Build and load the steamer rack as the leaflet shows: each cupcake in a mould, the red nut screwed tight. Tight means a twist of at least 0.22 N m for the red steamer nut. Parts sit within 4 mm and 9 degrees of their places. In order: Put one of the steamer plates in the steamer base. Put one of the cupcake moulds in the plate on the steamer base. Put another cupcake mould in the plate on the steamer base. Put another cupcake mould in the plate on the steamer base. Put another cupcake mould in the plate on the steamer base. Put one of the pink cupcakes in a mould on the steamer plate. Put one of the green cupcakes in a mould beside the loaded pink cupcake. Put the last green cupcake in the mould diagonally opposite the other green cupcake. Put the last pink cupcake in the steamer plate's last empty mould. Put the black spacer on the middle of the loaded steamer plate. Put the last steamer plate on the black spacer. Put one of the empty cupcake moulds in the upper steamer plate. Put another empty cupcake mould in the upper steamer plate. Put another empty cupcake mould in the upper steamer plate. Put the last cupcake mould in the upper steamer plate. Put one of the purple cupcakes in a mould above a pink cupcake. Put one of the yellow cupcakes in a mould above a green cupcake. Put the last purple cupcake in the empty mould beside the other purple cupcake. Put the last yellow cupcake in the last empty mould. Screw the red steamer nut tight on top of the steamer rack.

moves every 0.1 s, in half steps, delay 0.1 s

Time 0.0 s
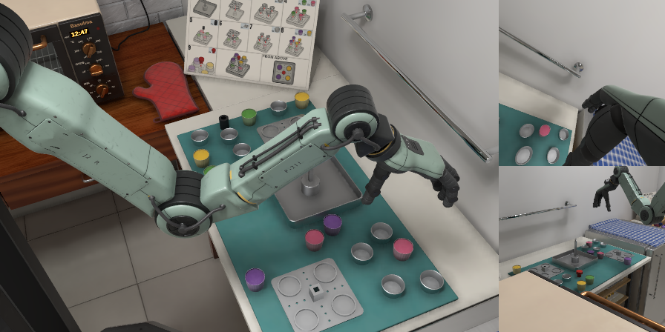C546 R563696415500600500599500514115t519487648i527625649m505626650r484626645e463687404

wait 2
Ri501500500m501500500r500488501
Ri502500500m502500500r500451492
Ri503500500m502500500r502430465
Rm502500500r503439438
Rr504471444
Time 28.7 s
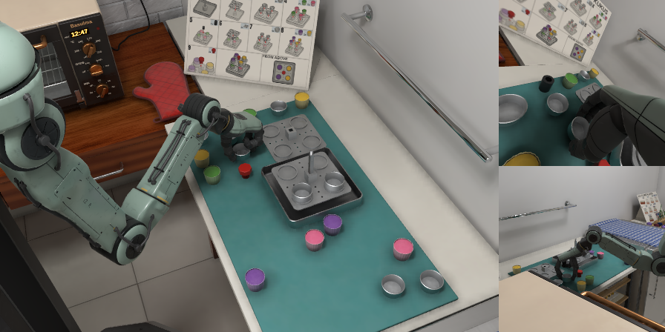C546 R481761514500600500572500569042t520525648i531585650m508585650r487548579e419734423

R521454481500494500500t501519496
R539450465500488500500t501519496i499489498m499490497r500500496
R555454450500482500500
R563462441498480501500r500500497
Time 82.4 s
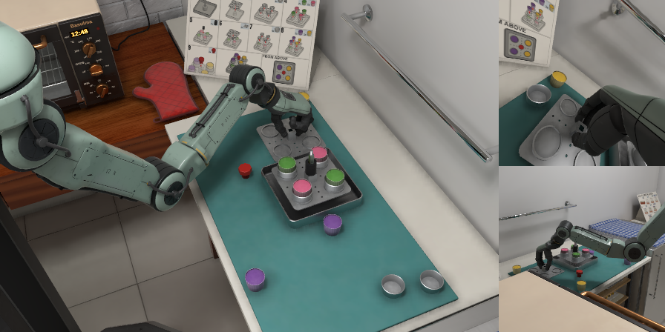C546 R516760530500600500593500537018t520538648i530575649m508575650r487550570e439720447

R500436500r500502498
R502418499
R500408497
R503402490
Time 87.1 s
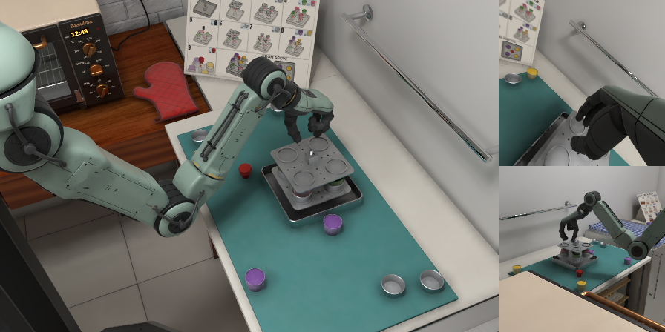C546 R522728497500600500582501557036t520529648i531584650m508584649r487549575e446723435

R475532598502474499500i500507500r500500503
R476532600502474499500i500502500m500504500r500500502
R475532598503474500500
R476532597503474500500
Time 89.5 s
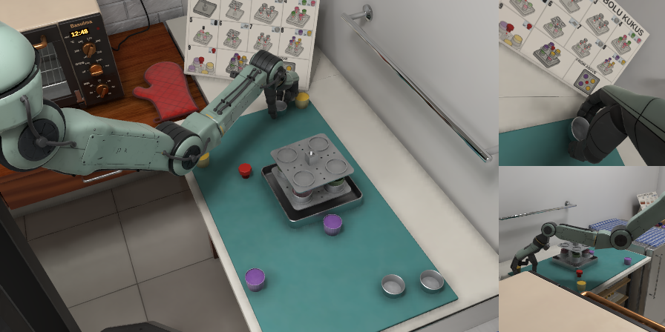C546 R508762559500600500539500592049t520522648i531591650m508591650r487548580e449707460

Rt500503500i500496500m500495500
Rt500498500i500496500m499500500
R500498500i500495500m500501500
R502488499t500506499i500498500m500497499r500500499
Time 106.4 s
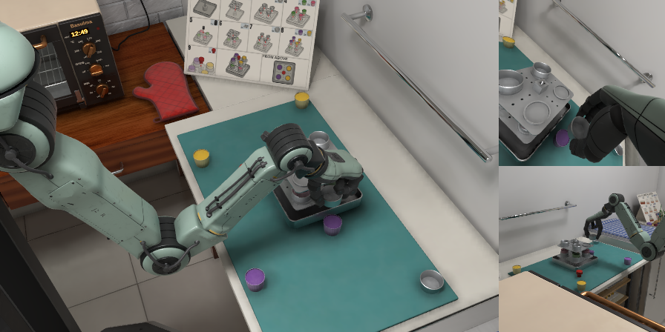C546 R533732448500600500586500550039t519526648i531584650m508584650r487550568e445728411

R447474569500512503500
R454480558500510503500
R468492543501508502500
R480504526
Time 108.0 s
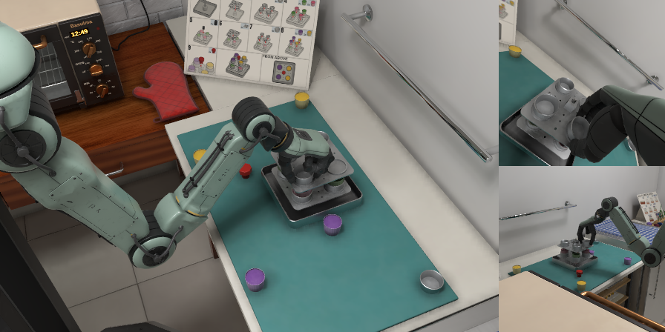C546 R520735465500600500591500541040t519526648i531584650m508584650r487552567e435731418

R500502500
Ri500501500m500501500
R500498500t501500500i500501500m500501500
R500494500t500498500i500503500m500503500
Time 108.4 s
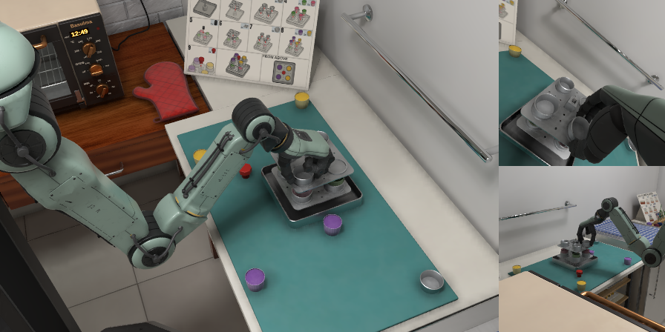C546 R520735465500600500591500541043t519524648i531586650m508585650r487552567e435731418

R500486500t500493500i500509500m500509500r500498503
R500478497t500492500i500509500m500510500r500497507
R511468489t500495500i500506500m500506500r500497508
R527464476501498502500t500501500i500499500m500499500r500498508
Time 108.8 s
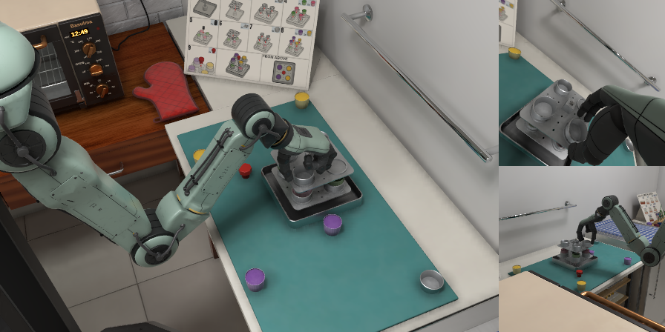C546 R521731465500600500591500541058t519517648i531594650m508594650r487550572e437731419

R549478459m500498500r500499506
R568500444500498500500
R575516437500496500500
R574524435
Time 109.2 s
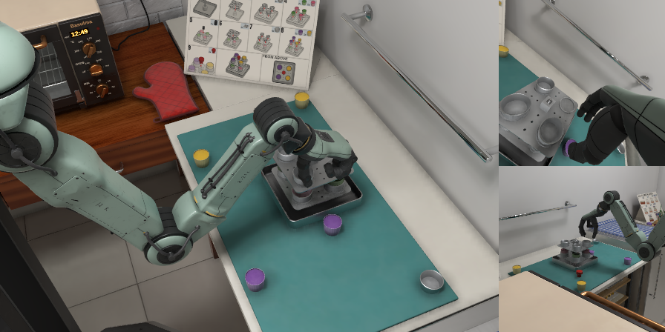C546 R533728455500600500591500542055t519519648i531593650m508593650r487548579e445728417

R572526436499498498500
R573526438499498498500
R573528438499498498500
R575528437500496497500
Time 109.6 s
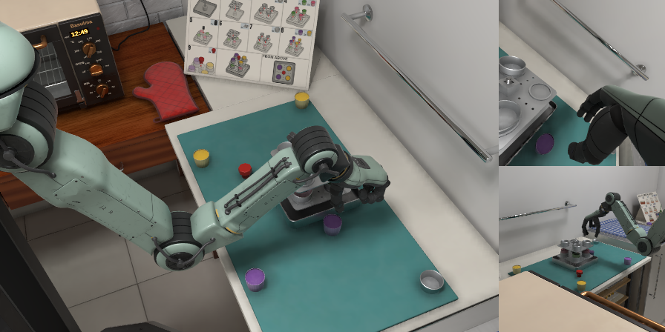C546 R549734441499600500590501544055t519519648i531593650m508593650r487548579e453725411

R573528438
R573528438499498498500
R573528438499498498500
R573528438500498497500
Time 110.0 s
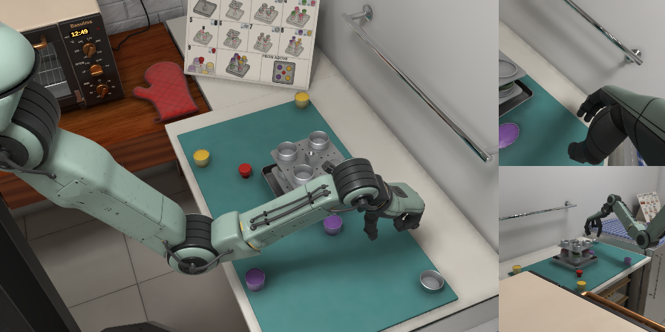C546 R567741425499600500588501547055t519519648i531593650m508593650r487548579e465718404

R573530438500498497500
R569530442500498497500
R558530450500498497500
R546530462
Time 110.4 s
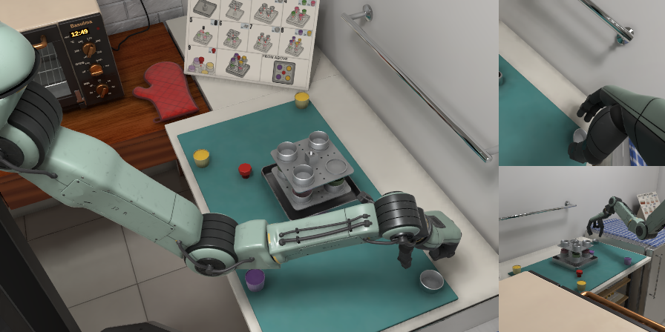C546 R581747413499600500587501549055t519519648i531593650m508593650r487548579e473711399

R530524477
R514518489
R505512496499498498500
hold
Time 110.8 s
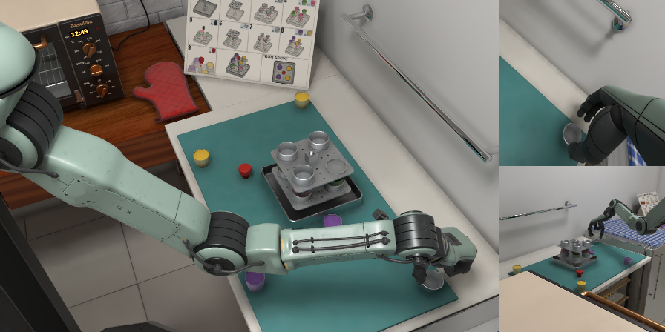C546 R586752408499600501587501549055t519519648i531593650m508593650r487548579e478706396

hold
hold
R501514502
R501530502
R498538501
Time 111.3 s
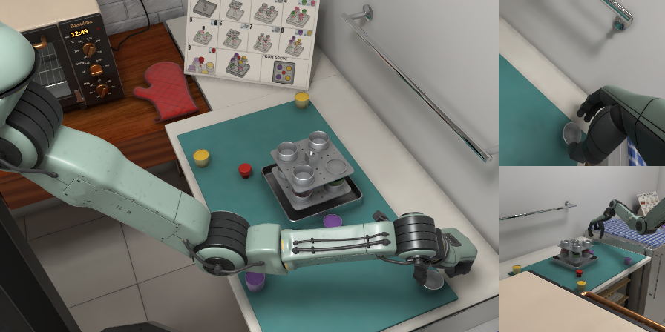C546 R587754408499600500587500550055t519519648i531593650m508593650r487548579e478706396

R500538500499502498500
R500528500
R498516501t500501500i500498500m500498500
R500506500t500504500i500495500m500495500
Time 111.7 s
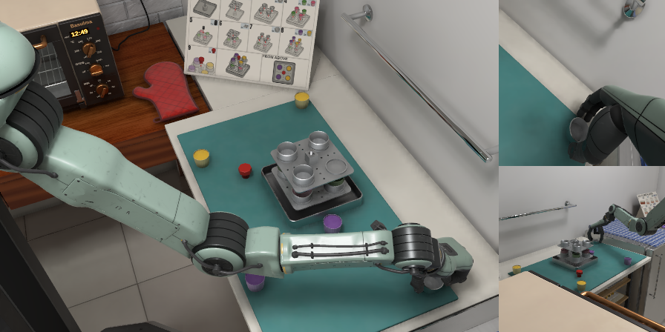C546 R587761408500600500587500549055t519519648i531593650m508593650r487548579e477707396

R500504500i500495500
Rt500504500i500494500m500495500
Rt500504500i500494500m500495500
Ri500494500m500495500
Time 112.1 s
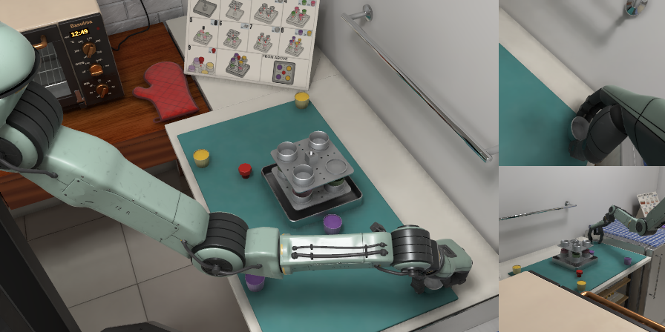C546 R587762408500600500587500549045t520523648i531586650m508587650r487548579e477707396

R498498501t500499500i500499500m500495500
R498490501t500503500i499498500m500499500
R497478502t501511499i499495499m500497499r500501498
R486464518500498500500t501519497i499491498m500495498r500500496
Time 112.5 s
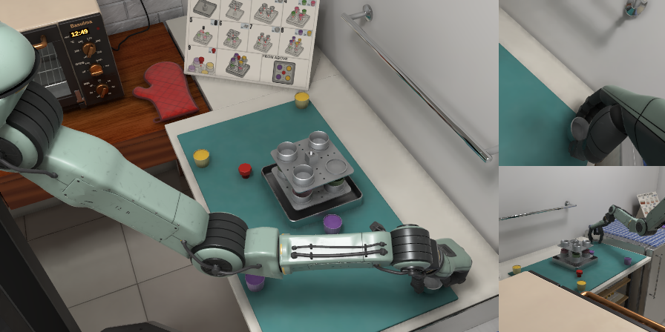C546 R587761408500600500587500549043t519522649i531584650m508584650r487548579e477708396

R474458538500494500500t501517497m500494498
R461456558500494500500t501517497i499491498m500493498r500500497
R450456572501492502500t502518496i498490497m500492497r500500497
R444458579501492502500r500500497
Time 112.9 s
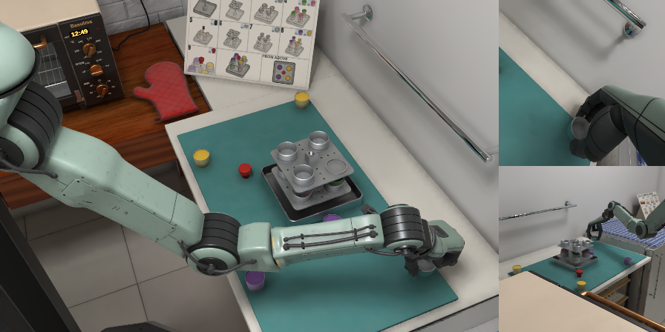C546 R581753416501600500586500551040t519525649i531583650m508584650r487548575e473711400

R444460579500492503500r500501497
R443462580500490503500i499490498r500501497
R443462580501490502500
R443462580501492502500r500501497
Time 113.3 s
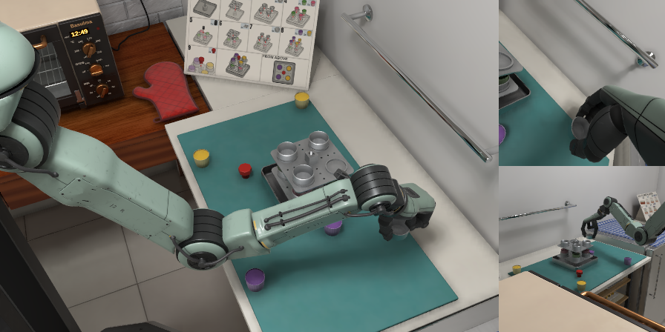C546 R567742436501600500582500558039t519525648i531583650m508584649r487549571e465718408

R443462580500492503500
R444462581500490503500
R444462581501490502500r500501498
R443462580501492502500
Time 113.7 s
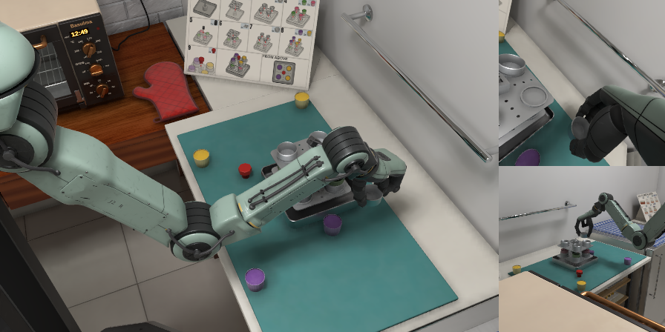C546 R555734454500600500578500563039t519525648i531583650m508584649r487550569e461720416

R444464579501492502500
R451474571500492500500
R460484556500494500500
R474496538500496503500
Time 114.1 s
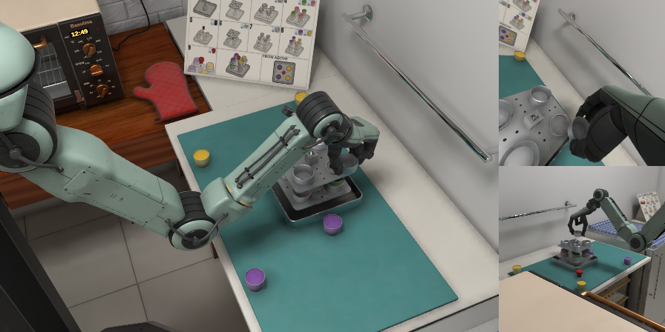C546 R545728468501600500575500567039t519525648i531583650m508584649r487551567e459720421

R484504522
R495504509501498502500t503515497i499491498m500494498r500501500
Rt503512498i499493499m500495499
hold
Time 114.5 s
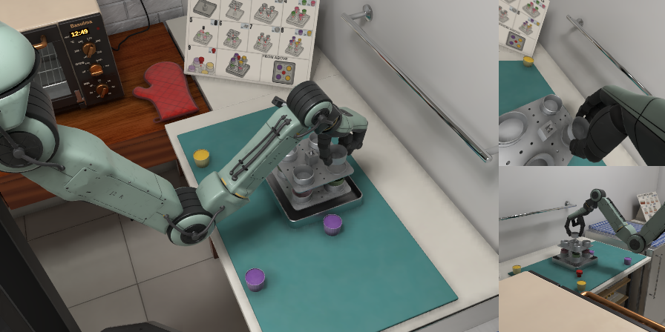C546 R540728474500600499573501568039t519525648i531583650m508584649r487551567e457720424

Rt501512498
R500502500
R500510500
R500520500
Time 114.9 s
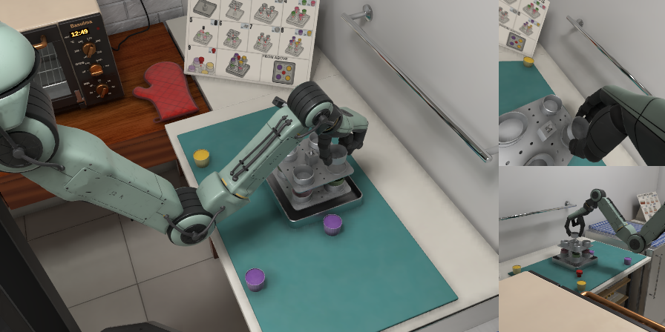C546 R541728474500600500573500568040t520525649i531584650m508584650r487552567e457720424

R500526500
R500528500
R500522500
R500512500t501509499i499494499m500496499
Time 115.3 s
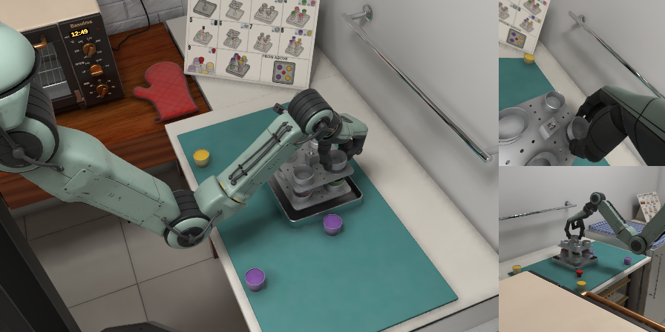C546 R541733474500600500573501568040t520525649i531584650m508584650r487552567e455722423

R500506500t500503500i500498500m500499500
Rt500499500i500501500m500501500
R500502500
Ri500501500m500501500
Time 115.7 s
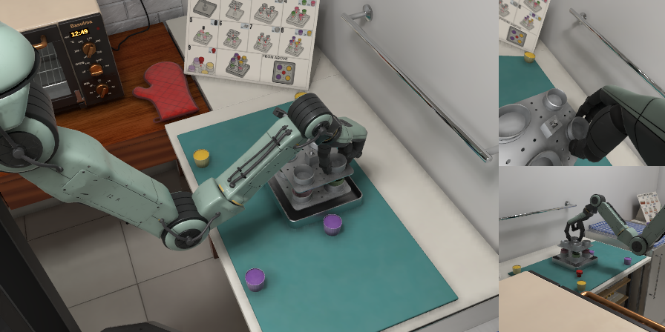C546 R541735474500600500573500568042t520524649i532584651m508584650r487552567e454722422

R500498500t500499500i500501500m500501500
R499494498t500497500i500503500m500503500
R500486500t500493500i499509500m500508500r500498504
R500478497t500493500i499509500m500509500r500497507
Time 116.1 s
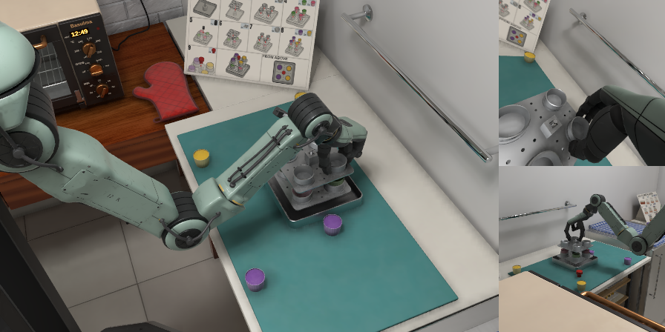C546 R540734474500600500573501568047t520522649i532587651m508587650r487552567e455722422

R499464488500504500500t500496500m500506500r500497508
R496454475500510500500t500503500i500499499m500499500r500498507
R492464448500518500500r500499506
R489486420500528500500t500504500r500500504
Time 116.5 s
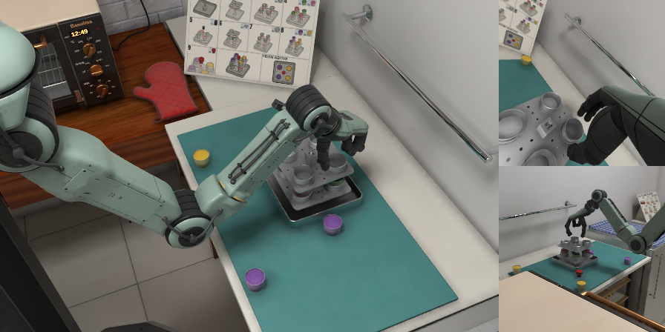C546 R540727471500600500575500566058t520517649i531594650m508594650r487548575e457721422

R489514410500532500500i500499500
R491538416498530501500
R492566438498522501500
R494582459498514501500
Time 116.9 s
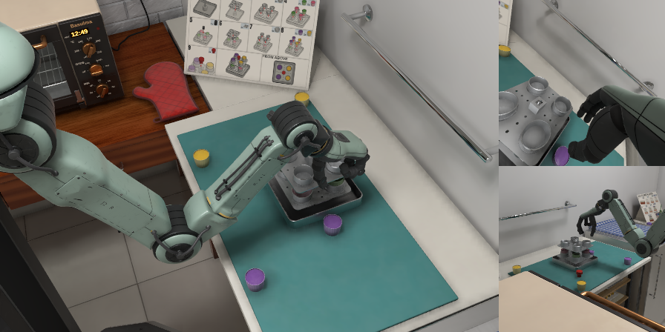C546 R538729453500600500588500548052t520521649i531592650m508591650r487548579e450726416

R496580478498508501500
R500566490499504498500
R499546496
R499528498
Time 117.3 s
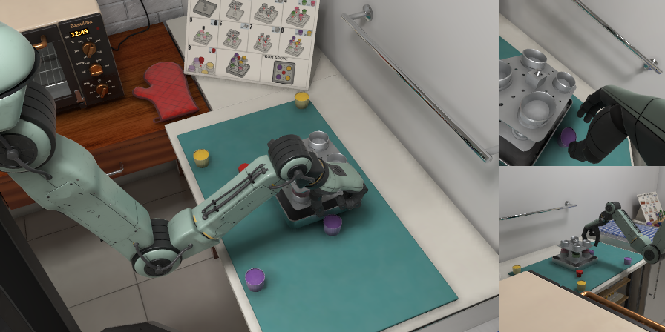C546 R537746447500600500591500541052t520521649i531591650m508591650r487548579e439731411

R498514501
hold
R500500500
hold
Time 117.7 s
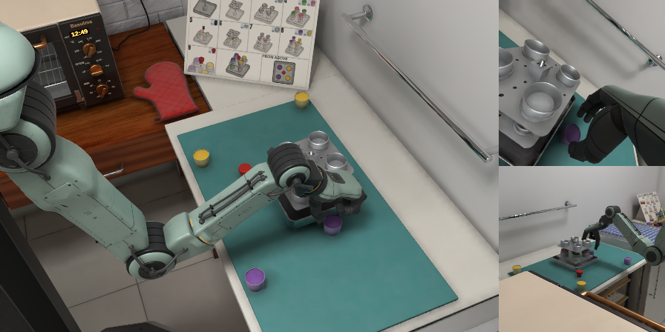C546 R537749447500600500591500541052t520521649i531591650m508591650r487548579e437732411

R500502500
R500512500
R500524500
R500532500
R500534500
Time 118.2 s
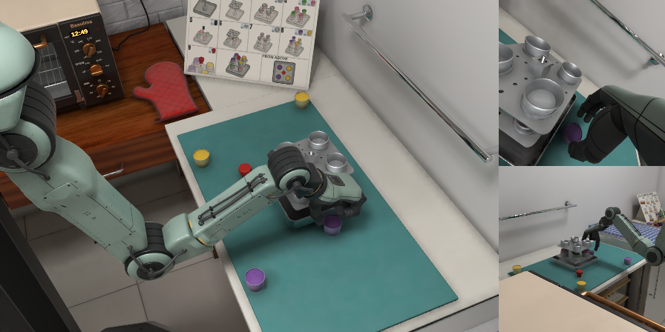C546 R537753447500600500591500541052t520521649i531591650m508591650r487548579e436732410

R500526500
R500516500
hold
R498502501
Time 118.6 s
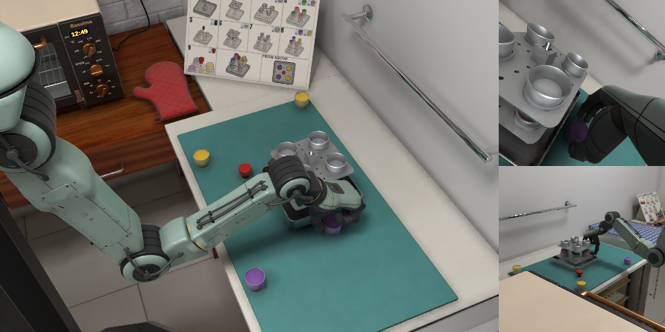C546 R537758447500600500591500541052t520521649i531591650m508591650r487548579e434733410

Rt500501500i500499500m500498500
R500500500t500505500i500495500m500495500
Rt500508500i500492500m500491500
Rt500511500i500489500m500490500
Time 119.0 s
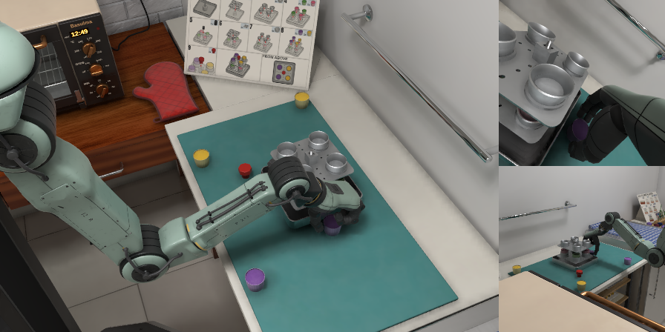C546 R537758447500600500591500541049t520522649i531590650m508589650r487548579e434733410

Rt500511500i500489500m500489500
Rt500500499i500495500m500499499
Rt500504498i499500499m500498498
Rt501509498i499500499m500498498r500500497
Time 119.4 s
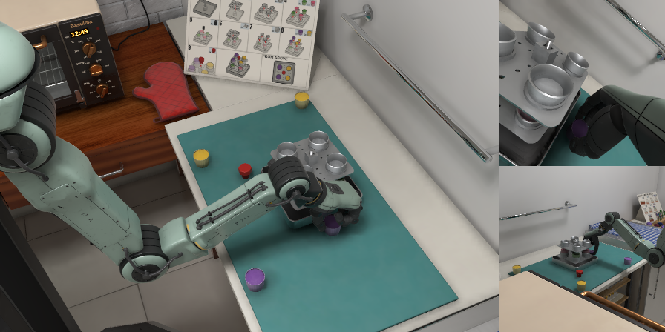C546 R537758447500600500591500541035t520527650i531581651m508582651r487548579e434733410

R500498500t501510498i499499499m500497499r500500496
R500488500i500497499m500496499
R500474500i500495499m500495499r500500497
R500454500t500507499r500500497
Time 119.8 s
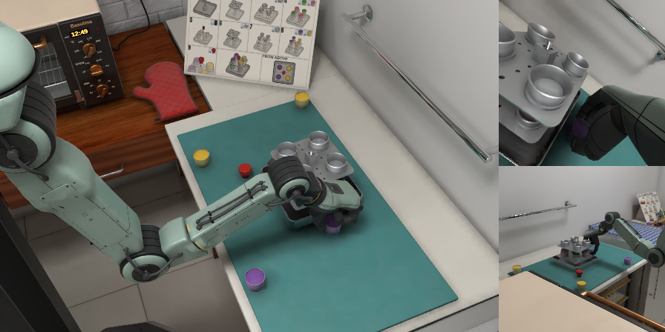C546 R537757447500600500591500541033t520530648i531582650m508582650r487548576e435732410

R500434500r500500497
R500416503i499497500r500501497
R500404510t500508499m500496499r500501497
R498402527
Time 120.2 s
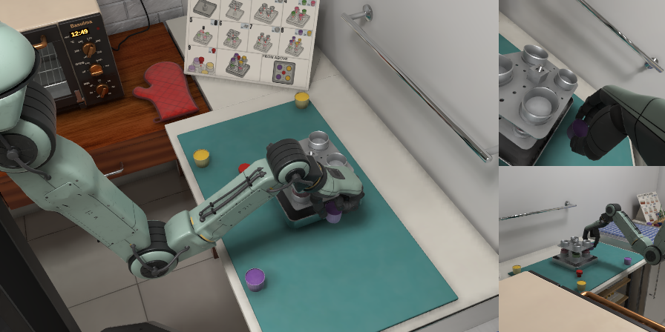C546 R537741448501600500591499541032t520530648i531581650m508581650r487549572e442730413

R494408545i500496499m500495499r500501497
R492422567
R489440584
R490458594t500508498i500496499m500495498r500502498
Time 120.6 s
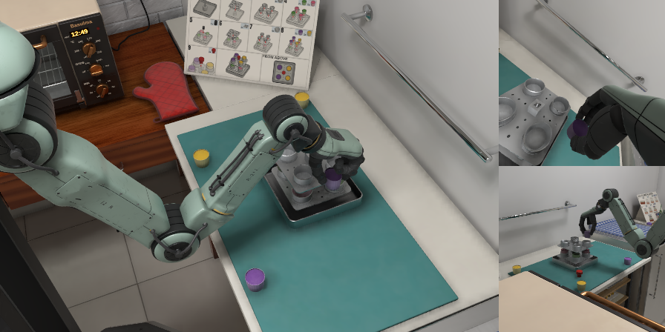C546 R535722460501600500591499541031t520531649i531581650m508580650r487550569e452723422

R489472600
R487484601501500502500
R486494599
R488508585
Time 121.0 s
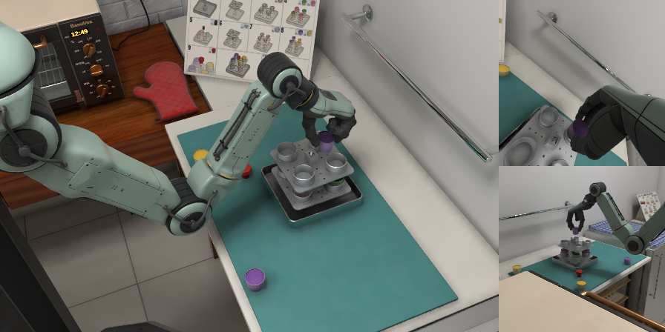C546 R533717479500600500591501541030t520531648i531580649m509580649r487552567e455719432

R492520565
R495526536
R497524512
R498514501
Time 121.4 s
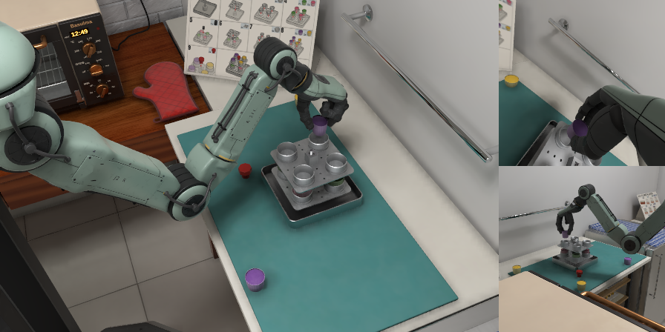C546 R531720494499600499591501541030t520531648i531580649m509580649r487552567e453718438

hold
hold
R502512499
R502524499
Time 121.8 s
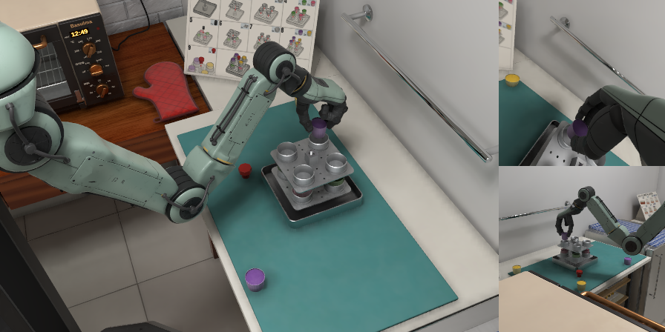C546 R531722494500600500591500541030t520531648i531580649m509580649r487552567e452719437

R500528500
R500528500
R500520500
R499512498t500506499m499497499
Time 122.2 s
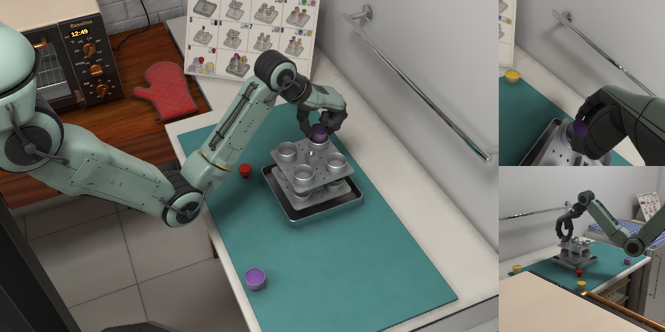C546 R531728494499600500591500541030t520531648i531580649m509580649r487552567e450720436

R499508498t500502500i500499500m500499500
R500504500499502498500t500499500i500501500m500501500
R500502500
R500500500500500500500t500499500i500501500m500501500
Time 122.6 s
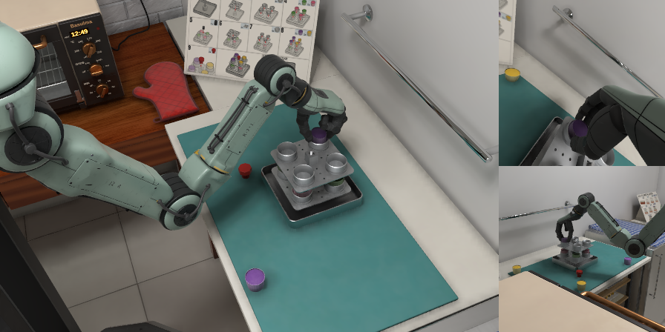C546 R531730494500600500592500540031t520530649i531580650m508580650r487552567e449721435

R500498500i500501500m500501500
R500494500t500497500i500503500m500503500
R500484500t500493500i500507500m500509500r500498504
R500474503t500489500i500510500m500512500r500497507
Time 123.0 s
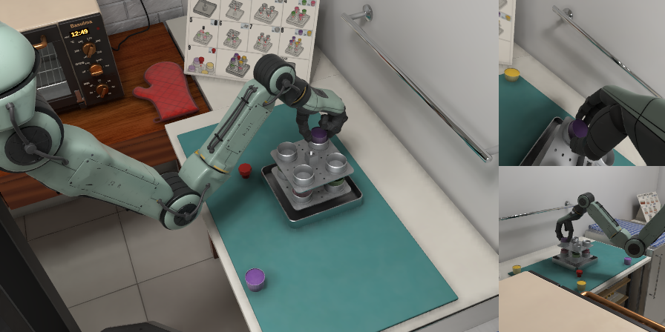C546 R531730494500600500592500540035t520528649i531582650m508582650r487552567e449721435

R497468522t500493500m500509500r500497509
R496470546500498500500t500501500i500501500m500499500r500498508
R494492573t500502500i499500500m500498500
R491514596500496500500t500501500r500500503
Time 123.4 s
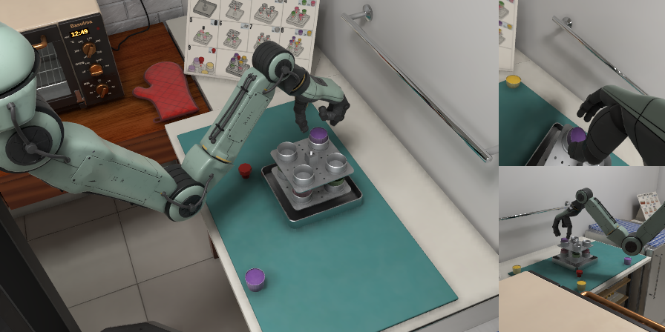C546 R531723499500600500591500541053t520520649i531591650m508593650r487549576e452718440

R491530603500496500500i500501500m500501500r500500502
R491536603502496499500
R490538601502496499500
R490538601502496499500
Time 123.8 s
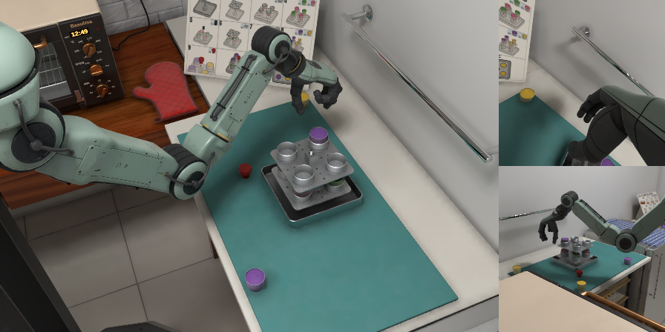C546 R529730524500600499590501543051t520521649i531591650m508591650r487548580e452711453

R490538601502496499500
R492538600
R491538593503496498500
R491536586
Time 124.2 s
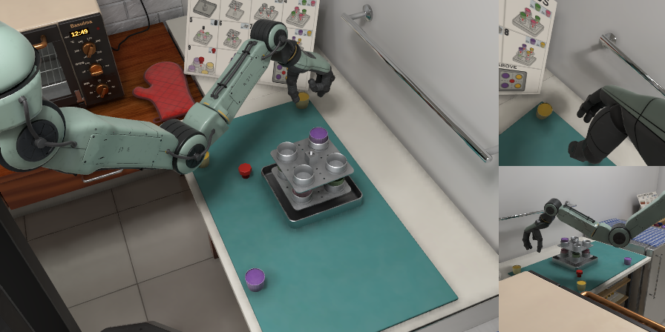C546 R527738546499600499589501546051t520521649i531591650m508591650r487548580e452701464

R492534575503498498500
R495534565
R496532551502498499500
R499526531
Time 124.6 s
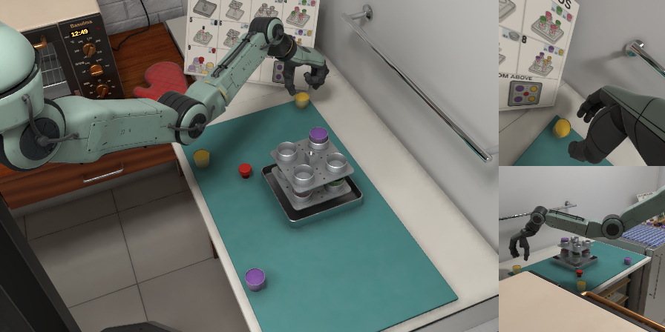C546 R526745561500600499588501547051t520521649i531591650m508591650r487548580e453692472

R499518516
R499508506
hold
hold
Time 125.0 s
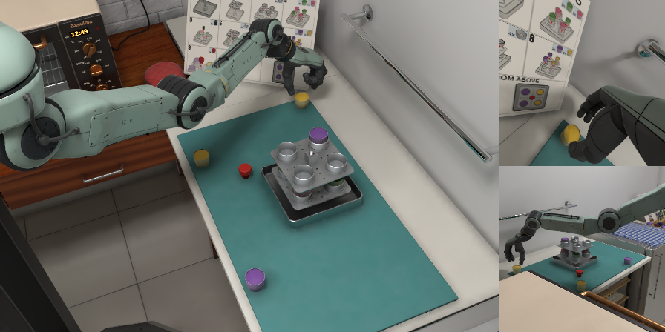C546 R526749566500600499588500548051t520521649i531591650m508591650r487548580e454687476

R499514498
R500528497
R500536497
R501532502503498500500
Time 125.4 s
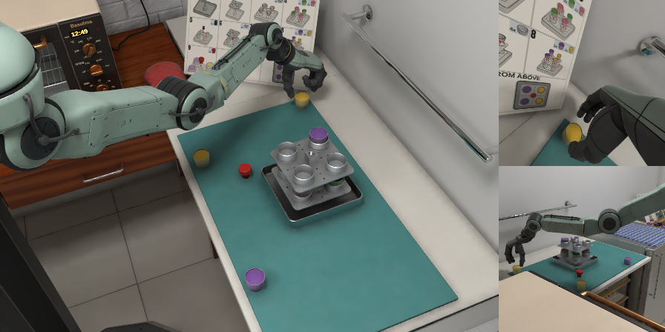C546 R525752565500600499588500548051t520521649i531591650m508591650r487548580e454687476

R500524500
R500516500500500500500
hold
hold
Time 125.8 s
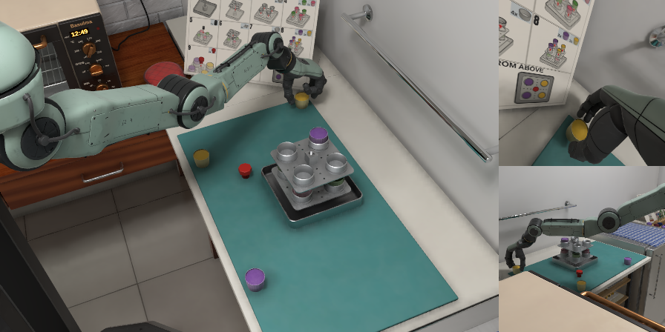C546 R526758565500600500588500548051t520521649i531591650m508591650r487548580e455686476

hold
Rt500502500i500499500m500498500
Rt500505500i500495500m500495500
Rt500509500i500492500m500492500
Rt500511500i500490500m500490500
